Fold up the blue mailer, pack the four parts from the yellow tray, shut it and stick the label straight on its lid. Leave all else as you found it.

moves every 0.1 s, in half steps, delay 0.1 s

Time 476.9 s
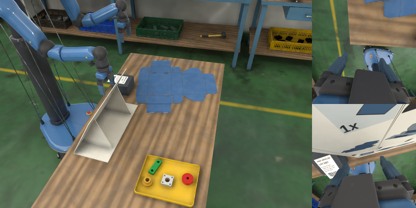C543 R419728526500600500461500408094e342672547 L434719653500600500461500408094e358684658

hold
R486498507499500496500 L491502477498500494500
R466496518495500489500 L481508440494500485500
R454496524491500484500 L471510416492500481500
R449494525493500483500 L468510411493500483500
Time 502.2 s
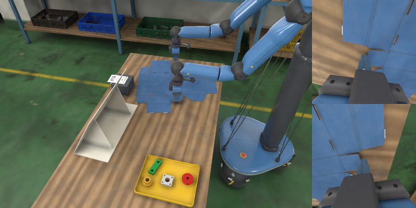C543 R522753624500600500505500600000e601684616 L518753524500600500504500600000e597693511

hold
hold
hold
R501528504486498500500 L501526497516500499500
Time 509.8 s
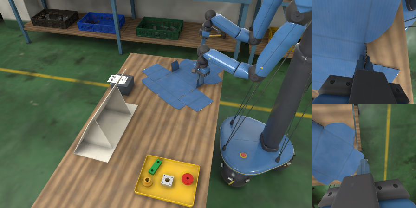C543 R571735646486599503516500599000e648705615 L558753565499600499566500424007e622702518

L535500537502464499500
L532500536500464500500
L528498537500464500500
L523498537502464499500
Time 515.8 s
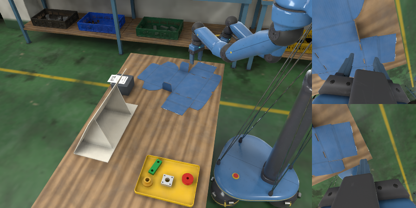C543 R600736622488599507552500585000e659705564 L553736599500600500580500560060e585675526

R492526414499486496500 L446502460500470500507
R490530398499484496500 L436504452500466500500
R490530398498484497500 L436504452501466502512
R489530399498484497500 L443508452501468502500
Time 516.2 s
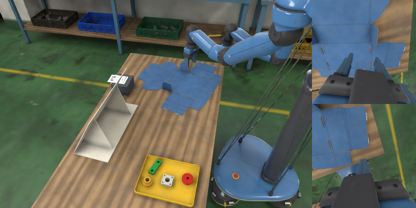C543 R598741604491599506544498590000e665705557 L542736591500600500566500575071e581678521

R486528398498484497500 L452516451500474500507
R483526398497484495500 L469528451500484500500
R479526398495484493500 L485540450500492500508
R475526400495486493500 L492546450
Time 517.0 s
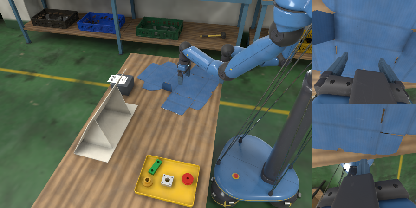C543 R590753560499600501522499597000e670705555 L532752568500600500552499585094e580689505

R494504480
hold
L503500501498500501500
hold
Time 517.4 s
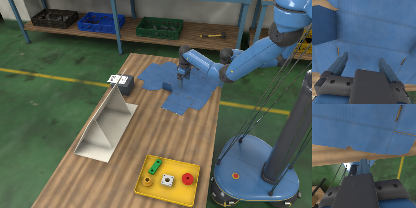C543 R589754555500600500520500598000e668705555 L532754566500600500552500585094e581691503

hold
hold
R498512501500498500500 L500516500
R497526502 L498534501
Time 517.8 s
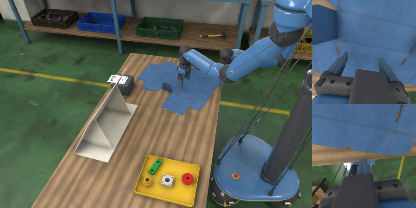C543 R589754555500600500520500598000e668705555 L532755566500600500552500585094e581691503

R494532502 L498540501
R492528503 L497536499
R492516506 L499524498
R487506509
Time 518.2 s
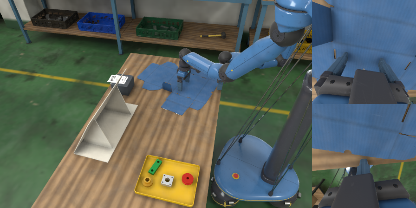C543 R588760555500600500519500598000e667705555 L532760566499600500552500585093e580690504

R482502510 L501526497
R482500510
R488492508
R489482505
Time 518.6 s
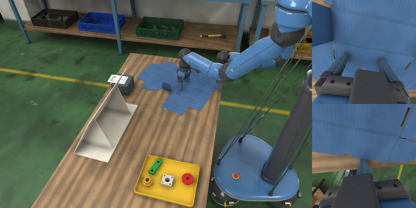C543 R586760557500600500519500598000e665705555 L531760566500600500552500586093e580689504

R487468506
R482458510
R476454514495500506500
R475458513491500508500
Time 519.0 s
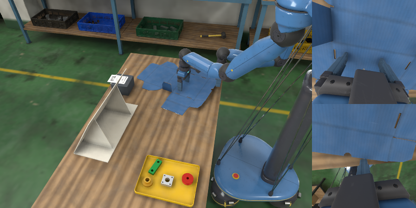C543 R585753557500600499519501598000e663705555 L531760566499600500552500586093e580689504

R494482502499500503500
R519512489507500495500
R519516489507500495500
hold
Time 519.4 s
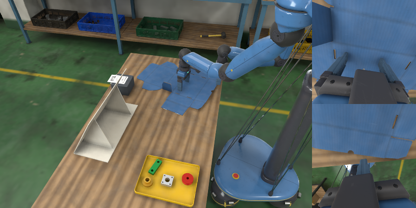C543 R586751557499600499519501598000e664705555 L531760566500600500551500586093e580689504

hold
hold
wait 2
R495502503
hold
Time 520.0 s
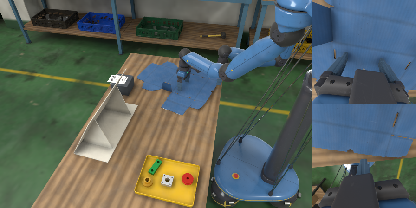C543 R586751557499600500519500598000e665705555 L531760566499600500551500586093e580689504

R494502502
hold
R497502502
R497504502
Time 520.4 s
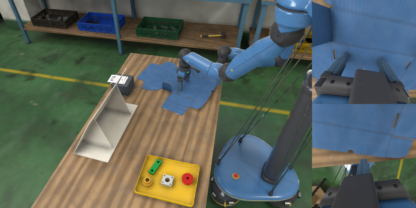C543 R585751557499600500519500598000e664705555 L531760566499600500551500586093e580689504

R499516503503498505500
R502532503508498512500
R504540502509498513500
R502538503509498516500
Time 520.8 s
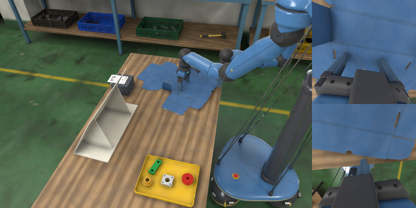C543 R586756557494600504519497598000e668705555 L531760566499600500552500586093e580689504

R493522507513500523500
R484506511516500528500
R481498511518500529500
R481496511516500528500
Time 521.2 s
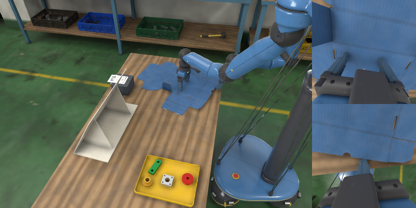C543 R586759558477596514519491598000e677705556 L531760566499600500551500586093e580689504

R479490512511500519500
R477480513502500511500
R473470514492498506500
R467468515484496501500
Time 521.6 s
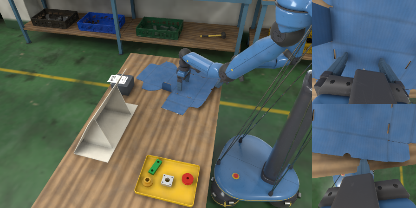C543 R584756559466592518520488597000e683704557 L531760567499600501551500586094e580689504

R461468517475496495500
R497502502500500500500 L497504502500500500500
hold
R505508497
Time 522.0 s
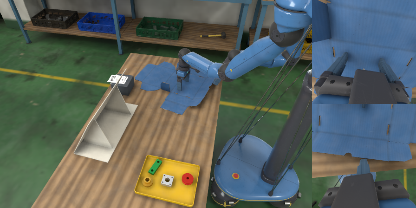C543 R582754560467594513519493598000e680705555 L530760567499600500551500586094e580689504

hold
L499504498
hold
R506504498499498491500 L499510498499498498500
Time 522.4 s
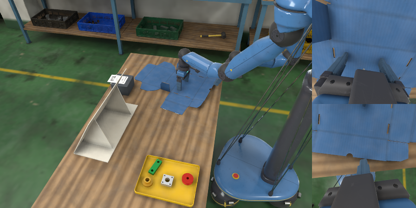C543 R582754560466593514519493598000e681704556 L530760567499600501551500586094e579689504

R517510496499496481500 L501520497499494498500
R513520498496496476500 L501524497499492498500
R501530502490498475500 L501528497
R488528508494500485500
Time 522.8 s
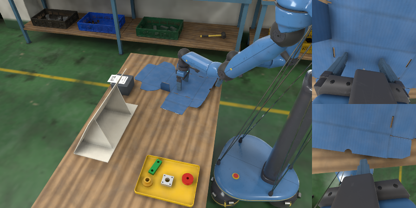C543 R585757559479597511516493598000e678705555 L530760567500600500549500587094e578688505

R484514511503500501500
R482500510510500518500
R486490507514500527500
R487484509513498525500
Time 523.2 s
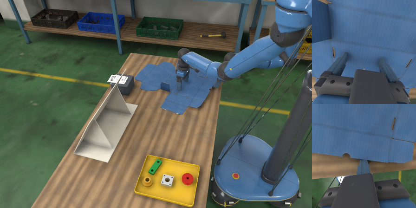C543 R582759561474596514516490598000e675705555 L530760567500600500549500587094e578688505

R485478510507498517500
R481476511498500508500
R476474514488498503500
R473478514482496498500
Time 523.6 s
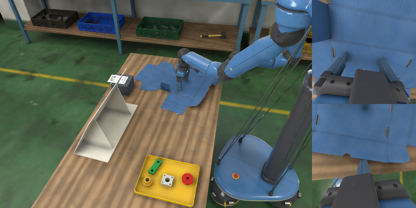C543 R580754562464592516517490598000e681705556 L530760567500600500549500587094e578688505

R473482514482498495500
R473486514483498492500
R473488514483496492500
R468490517479496490500
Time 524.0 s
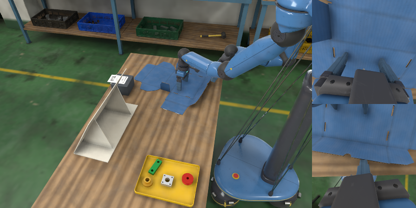C543 R577749564468595502514502599000e674705555 L530760567499600500548500588094e578688506

R460490520472496488500
R457490525470496484500
R457492525472496480500
R455500526479496483500
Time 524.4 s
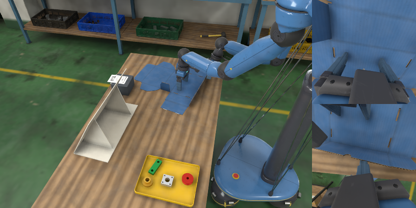C543 R570746568478596482512521597000e661705557 L530760567499600500548500588094e578688505

R452508528485496489500
R450522530491498494500
R452536528
R463544523
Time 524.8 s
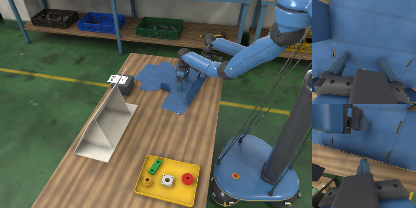C543 R560748573485595473512529595000e645702563 L530760567499600500548500588094e578688505

R475546517
R484540511
R488536511501502497500
hold
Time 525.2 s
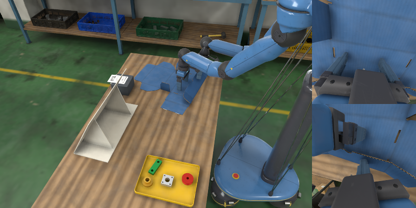C543 R556753575484595472511530595000e640700565 L530760567498600501548500588094e578688506

hold
hold
hold
R495524506
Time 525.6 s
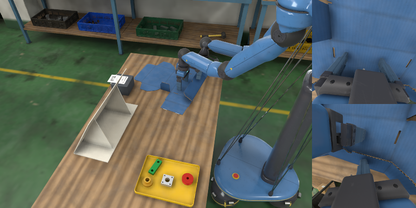C543 R556753575484595472511530595000e640700565 L530760567499600501548500588094e578688506

hold
hold
hold
hold
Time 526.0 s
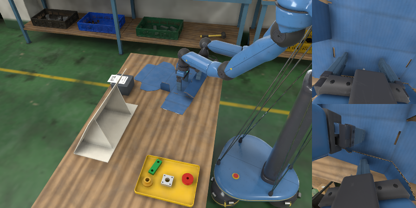C543 R556754575484595472512530595000e639700565 L530760567499600500548500588094e578688506

hold
hold
hold
hold
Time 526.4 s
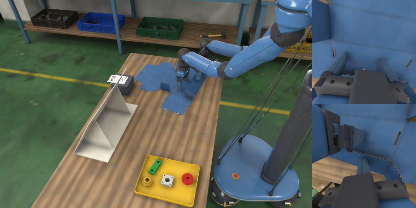C543 R555755575484595472512529595000e639700565 L530760567499600500548500588094e578688506

hold
hold
hold
hold
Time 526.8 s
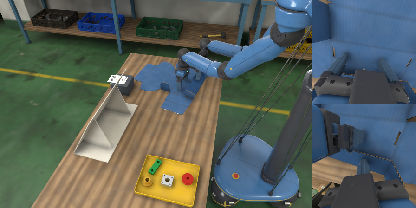C543 R555755575484595473512529595000e639700565 L530760567499600500548500588094e578688506

hold
R518478495501498497500
R539448486502498496500
R557460473507498493500
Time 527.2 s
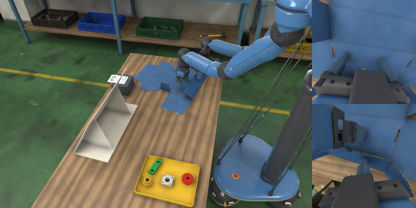C543 R558751574485595473511529595000e641701565 L530760567500600500548500588094e578688505

R565490470514500488500
R564514483515506487500
R557526505513514487500
R547528536502522492500
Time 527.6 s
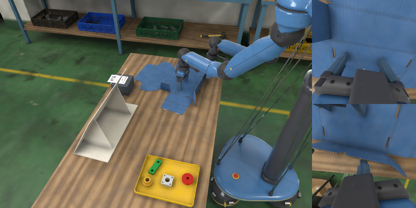C543 R572749570491598483516518597000e652704560 L530760567499600500548500588094e578688505

R536526560492528496500
R529522574491530497500
R524520578493528497500
R506516576498522497500
